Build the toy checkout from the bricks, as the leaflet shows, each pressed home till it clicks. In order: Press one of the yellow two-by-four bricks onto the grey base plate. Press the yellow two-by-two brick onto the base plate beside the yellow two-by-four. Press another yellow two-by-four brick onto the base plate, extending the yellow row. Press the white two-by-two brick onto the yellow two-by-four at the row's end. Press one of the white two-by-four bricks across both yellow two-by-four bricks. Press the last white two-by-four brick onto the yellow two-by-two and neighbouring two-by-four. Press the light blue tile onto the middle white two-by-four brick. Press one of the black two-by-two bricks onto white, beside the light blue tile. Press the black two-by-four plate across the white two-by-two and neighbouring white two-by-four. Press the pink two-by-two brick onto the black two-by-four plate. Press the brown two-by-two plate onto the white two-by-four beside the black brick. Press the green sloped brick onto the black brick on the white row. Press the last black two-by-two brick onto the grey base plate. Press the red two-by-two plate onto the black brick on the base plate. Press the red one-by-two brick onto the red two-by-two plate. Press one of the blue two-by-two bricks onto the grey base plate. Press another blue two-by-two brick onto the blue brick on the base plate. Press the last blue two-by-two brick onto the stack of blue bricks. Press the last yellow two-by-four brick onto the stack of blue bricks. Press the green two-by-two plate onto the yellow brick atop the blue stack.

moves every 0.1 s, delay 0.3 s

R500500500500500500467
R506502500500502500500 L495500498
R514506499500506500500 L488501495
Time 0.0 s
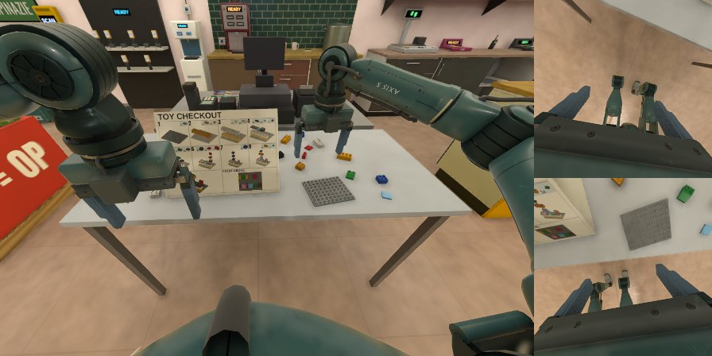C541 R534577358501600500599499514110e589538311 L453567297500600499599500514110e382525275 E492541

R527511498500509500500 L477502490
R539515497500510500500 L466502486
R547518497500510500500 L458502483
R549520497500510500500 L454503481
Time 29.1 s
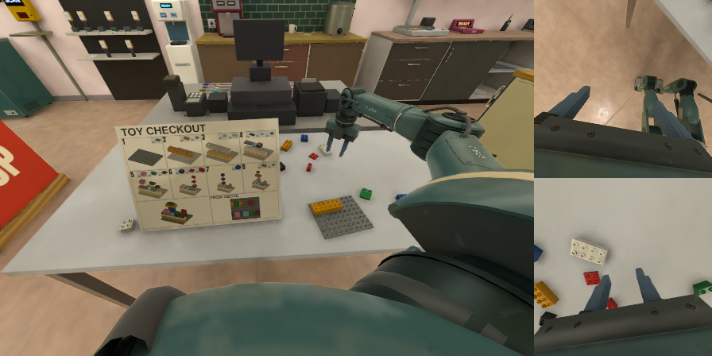C545 R567617399499600500578500438045e584553328 L382570233500600499588500547110e379543164 E471545

B521500533
B509500514
hold
R501499499500500500500
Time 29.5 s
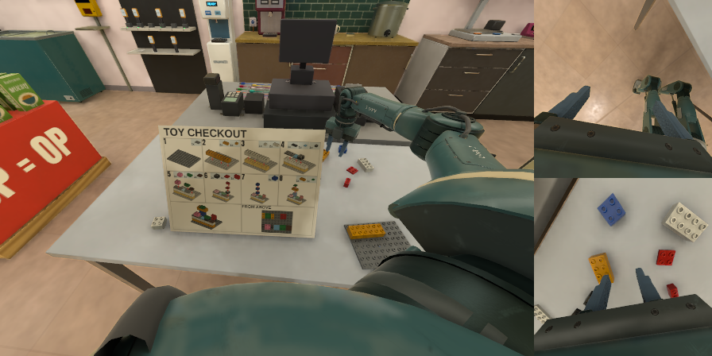C545 R567617399500600499578500438045e584553327 L382570233500600499588500547110e380543164 E471545

hold
hold
hold
hold
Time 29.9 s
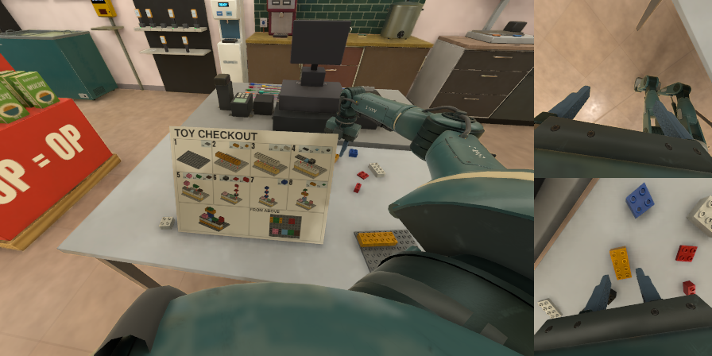C545 R567617399500600499578500437045e584553328 L382570233500600499588500547110e379543164 E471545

R502506503
R503513506500501500500
R502520505
R502522503500501500500
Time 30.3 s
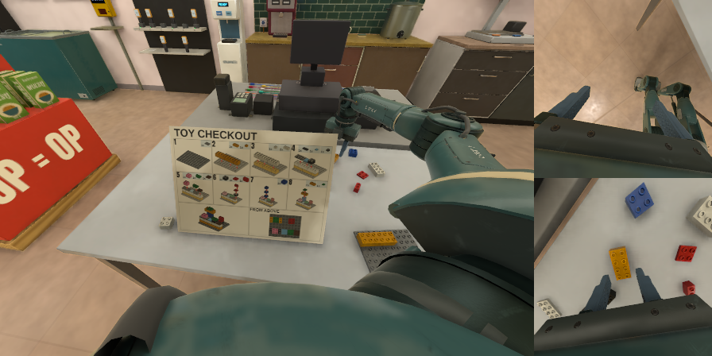C545 R567617399500600499578500438045e584553327 L382570233500600499588500547110e380543164 E471545

R501518502
R500512501
R500505500
hold
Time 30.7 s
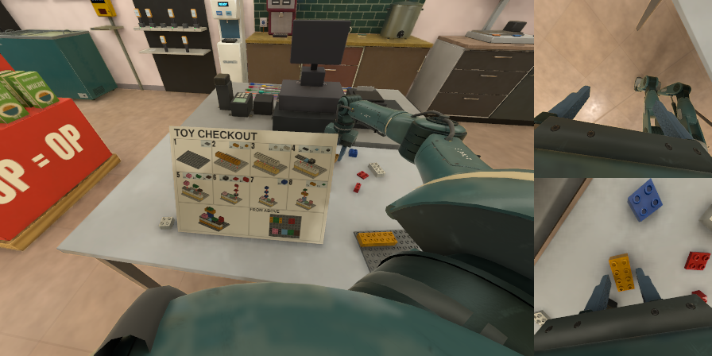C545 R568625401500600499577500437045e580556329 L382570233500600499588500547110e380543164 E471545

hold
R500500500500500499460
R500500500500500499460
R500500500500500500460
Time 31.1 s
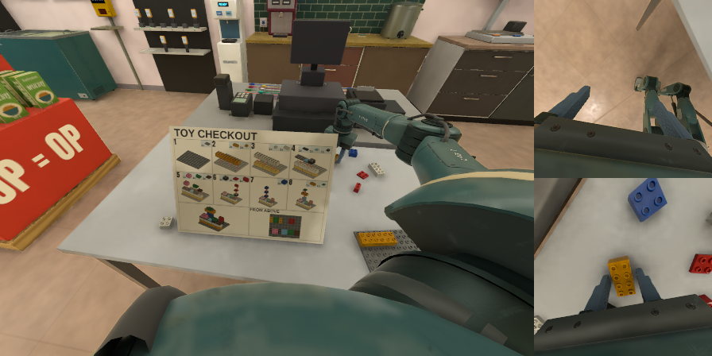C545 R568627401500600499577500437045e579558329 L382570233500600499588500547110e380543164 E471545

R500500500500500500465
hold
hold
hold
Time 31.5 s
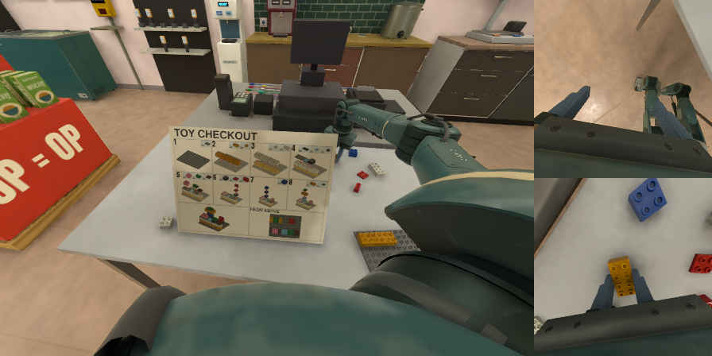C545 R568627401500600499577499437031e579558329 L382570233500600499588500547110e380543164 E471545

hold
R500490500
R500480499500501501500
R503471492500503501500
R507469482500505500500
R513476469500508500500
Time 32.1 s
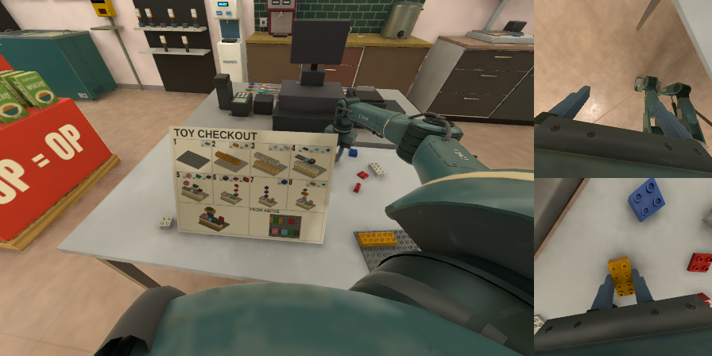C545 R568625401501600499577499437031e579557329 L382570233500600499588500547110e380543164 E471545

R516488457500511500500
R519497451500512500500
R519500450499512500500
R519501450499512501500
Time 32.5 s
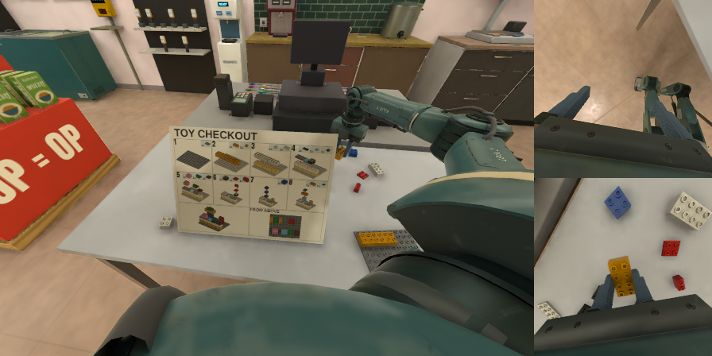C545 R572614392501600500571500430031e591552323 L382570233500600499588500547110e380543164 E471545

R519502450499512501500
R519503450499512500500
R518503450500512500500
R519502450500512500500e518479458
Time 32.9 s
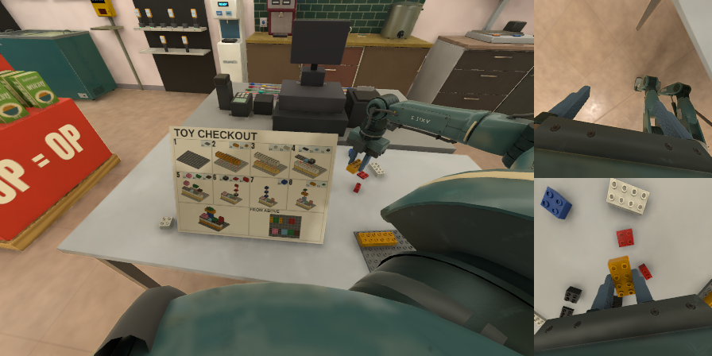C545 R579614371500600500558500418031e608545306 L382570233500600499588500547110e380543164 E471545

R519501451499512500500
R519502451499512500500
R519503451500512500500
R519503451500511500500e505480456
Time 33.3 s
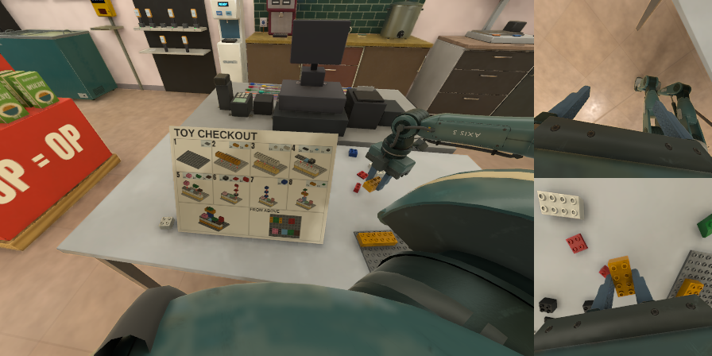C545 R587614349501600500543500410031e617536289 L382570233500600499588500547110e380543164 E471545

R518503452499511500500e502483458
R515505457499512500500
R512507462500512500500
R507510470500512500500
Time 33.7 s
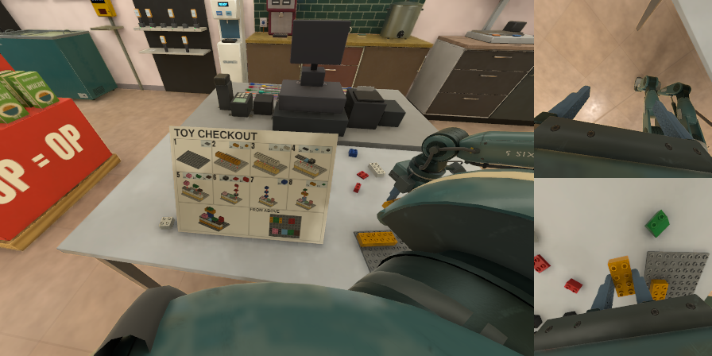C545 R594616329501600500527500404031e621527271 L382570233500600499588500547110e380543164 E471545

R504513479500511500500
R500514489499507500500
R497511496500503500500
R497507499500501500500
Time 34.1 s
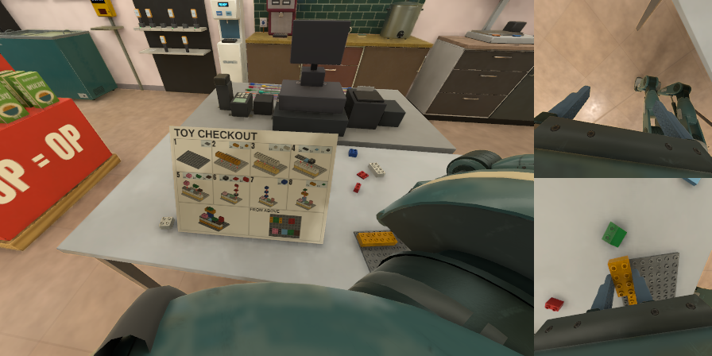C545 R598619314500600500509500400031e620521258 L382570233500600499588500547110e380543164 E471545

hold
hold
hold
hold
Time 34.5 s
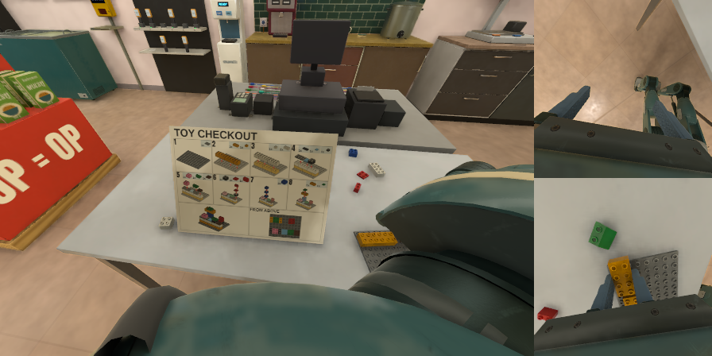C545 R597623312500600500504499400031e620521259 L382570233500600499588500547110e380543164 E471545

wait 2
R496500499
R492501497e501503499
R491502497
R494501498500501500500
R496500499
hold
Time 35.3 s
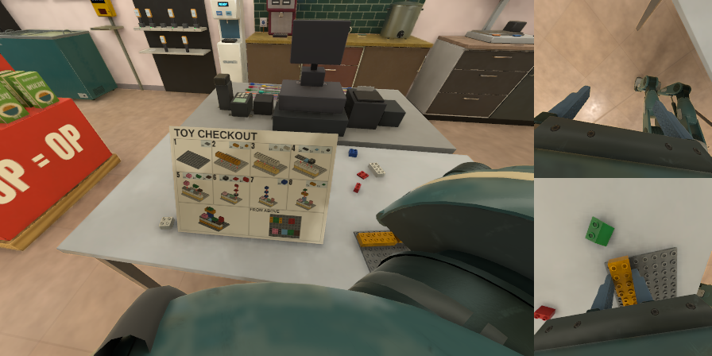C545 R595623311500600499505499400031e620522259 L382570233500600499588500547110e380543164 E471545

R500500500
hold
hold
hold
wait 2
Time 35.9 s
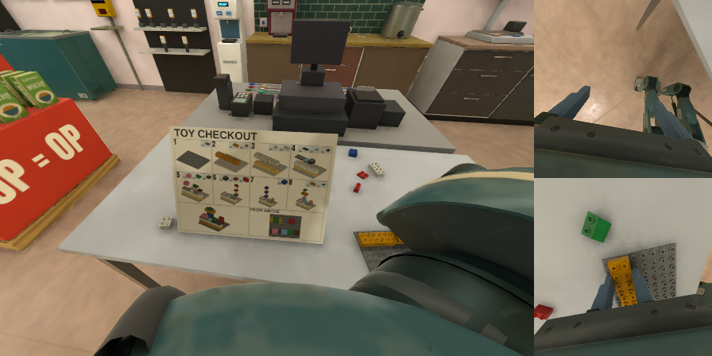C545 R594623311500600499504499400031e620522259 L382570233500600499588500547110e380543164 E471545

R498504499
R497508498
R498511499
R500513500
R500517500
R500519500
R500520500
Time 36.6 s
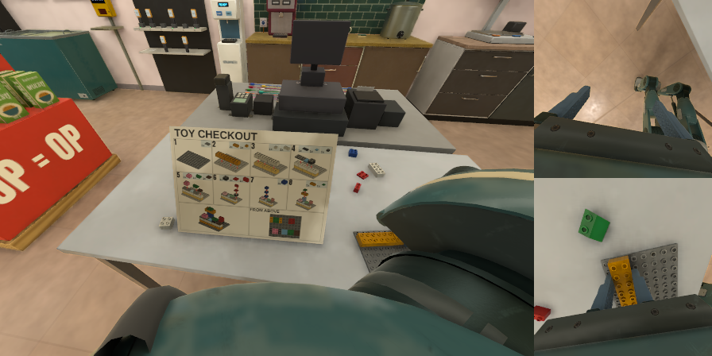C545 R593625311501600500504500400031e620523260 L382570233500600499588500547110e380543164 E471545

hold
R501502502
hold
hold
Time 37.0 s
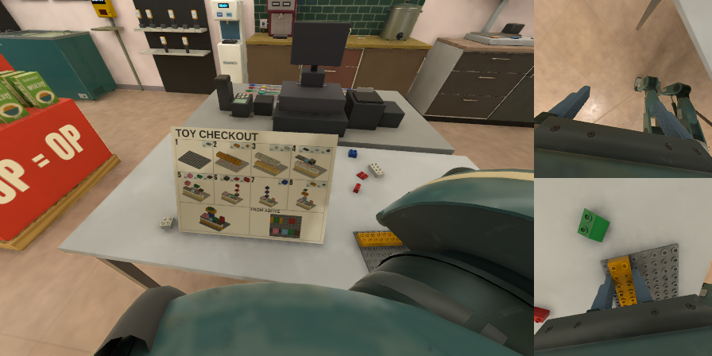C545 R594626312500600500504500400031e621523262 L382571233500600500588500547110e380543165 E471545

hold
hold
hold
R500503499499500500514
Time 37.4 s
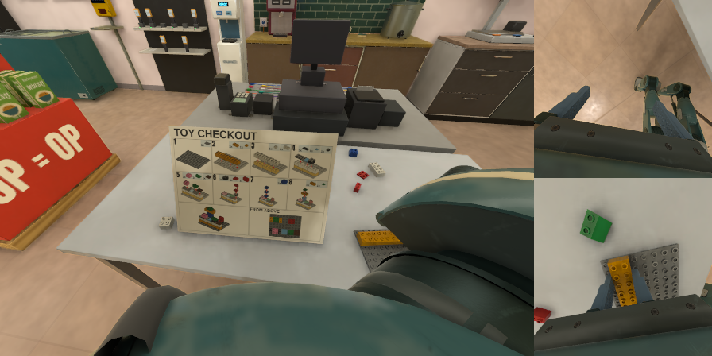C545 R594625311500600500504500400031e620522261 L382570233500600499588500547110e380543164 E471545

R500502499
R501492500500500500500
R500480501
R498467504
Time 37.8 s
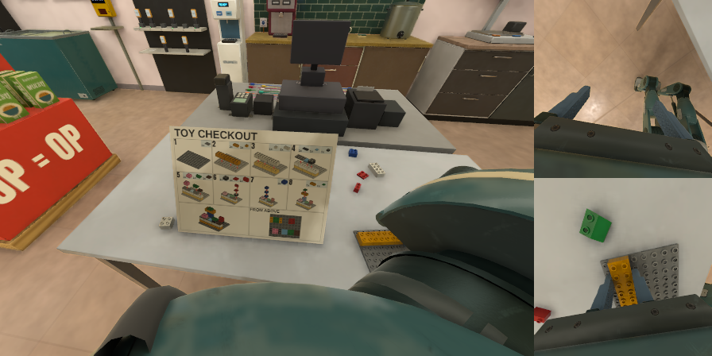C545 R594626311500600499504499400036e620522262 L382570233500600499588500547110e380543164 E471545

R494460510
R487462523500500501500e501502502
R480469535e504511521
R477475542e504515535
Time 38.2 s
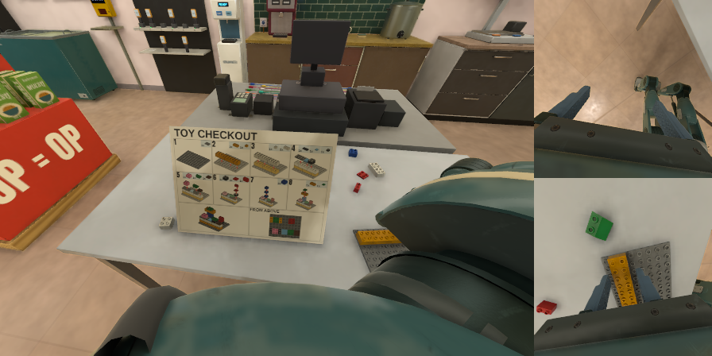C545 R593618312501600499504499400045e619520258 L382570233500600499588500547110e380543164 E471545

R476478544e502517541
R475479544
R475480544
R475481544
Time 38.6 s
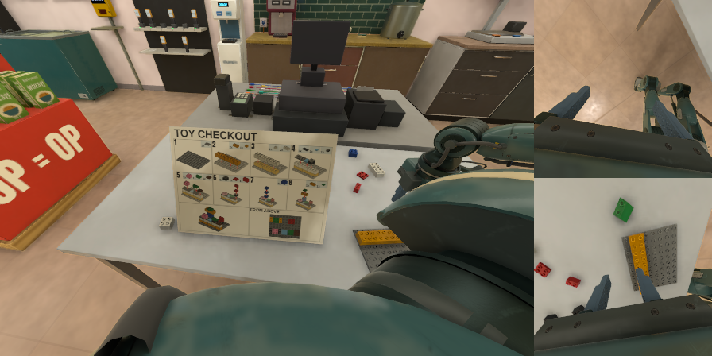C545 R587605324500600499504499400045e620523264 L382570233500600499588500547110e380543164 E471545

R475481544
R475481543
R474482542
R470483539500499500500
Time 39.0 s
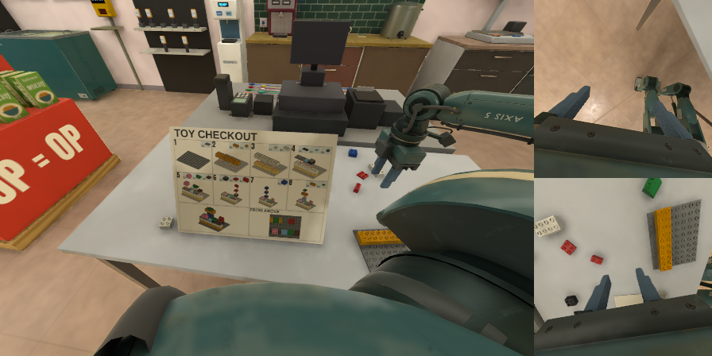C545 R577596343500600499504499400045e619531283 L382570233500600499588500547110e380543164 E471545

R464484536
R459486530
R454488523e464512539
R450491515e464509533
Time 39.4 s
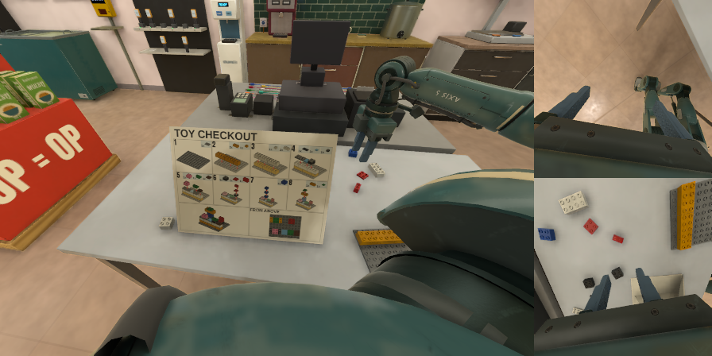C545 R566588361500600499504499400045e611542303 L382570233500600499588500547110e380543164 E471545

R448494509e465509528
R451498502e468507523
R457499499e473502518
R467499498e481497512 L500500500
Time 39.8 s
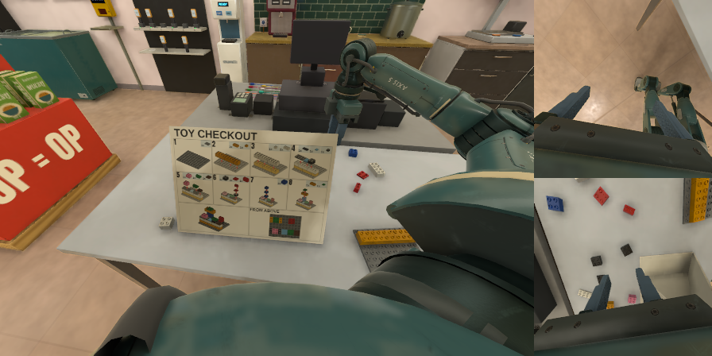C545 R547583372501600499505499400045e596549320 L382570233500600499588500547110e380543164 E471545

R478500498500499501500e489495507
R489500499e495498503
hold
R500500500
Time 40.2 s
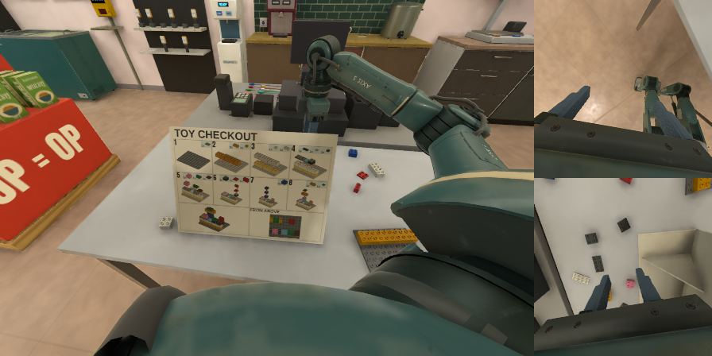C545 R529582372501600499505499400045e584550328 L382570233500600499588500547110e380543164 E471545

hold
hold
R500500500e503493499
Re504487499
Re504484499
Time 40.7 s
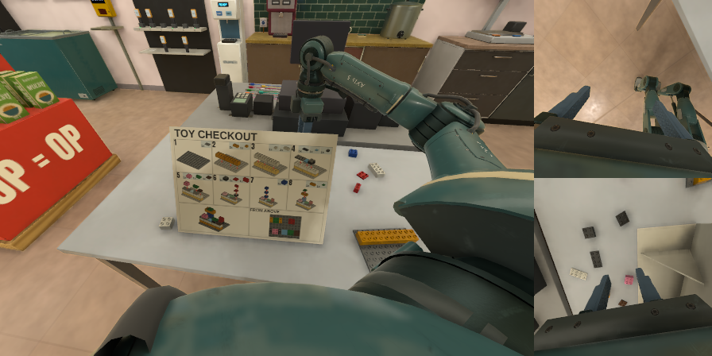C545 R526582372500600499506499400045e583550329 L382570233500600499588500547110e380543164 E471545

Re504484499
Re502483499
Re502484498 Le500501500
R500499500e502481498
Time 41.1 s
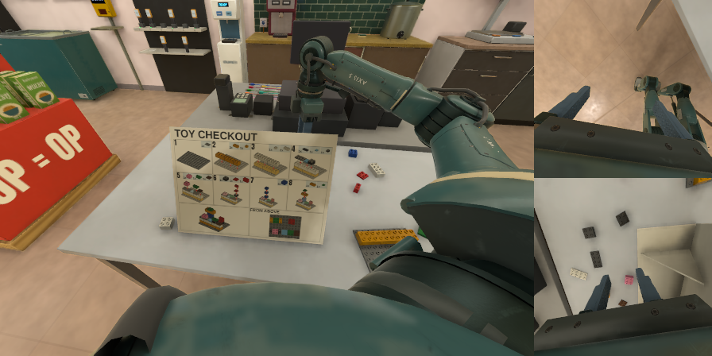C545 R526583372500600499506499400045e584546328 L382571233500600499588500547110e380543164 E471545

Re503483497
hold
hold
hold
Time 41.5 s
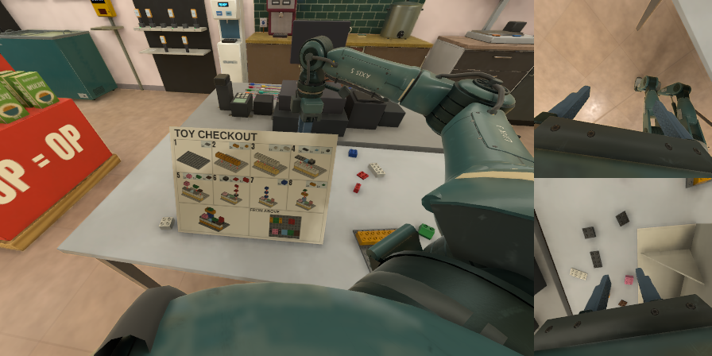C545 R526583372500600499506499400045e585538328 L382570233500600499588500547110e380543164 E471545

R494491498
R488480495
R480468492
R475461489
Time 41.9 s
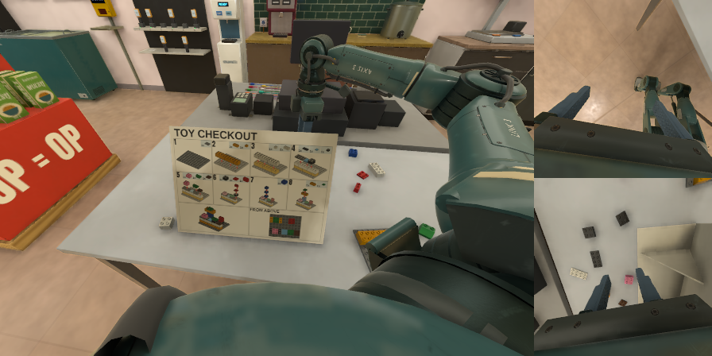C545 R526582372500600499506499400045e585536327 L382570233500600499588500547110e380543164 E471545

R472456487
R471455487e475476507
R468457486e473468504
R465462484e472463500
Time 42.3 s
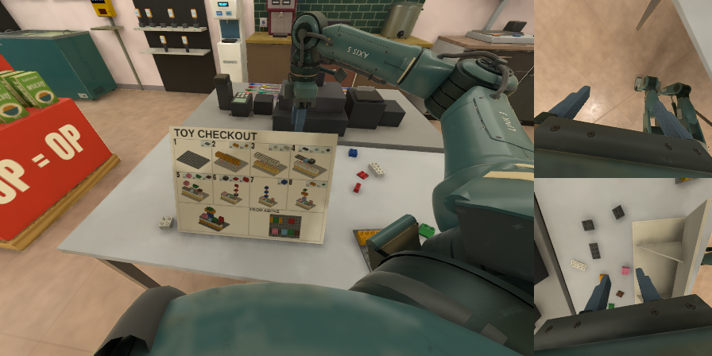C545 R519570369500600499505499400045e580532330 L382570233500600499588500547110e380543164 E471545

R460469481e469469500
R456477479e466473500
R453488477e464477499
R451497476e463484499
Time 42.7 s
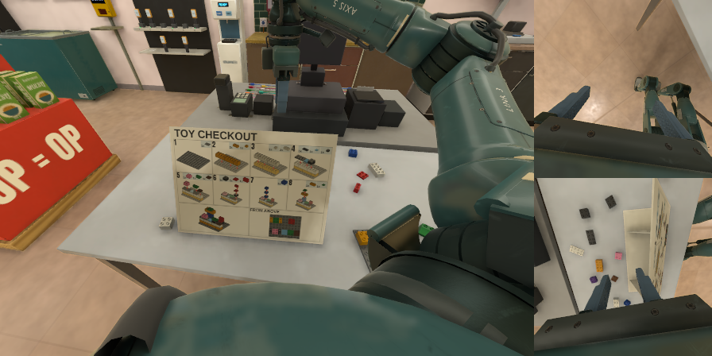C545 R505553363500600499506499400045e569520331 L382570233500600499588500547110e380543164 E471545

R451506476500500500500
R452512476
R452516475500499500500
R452516475
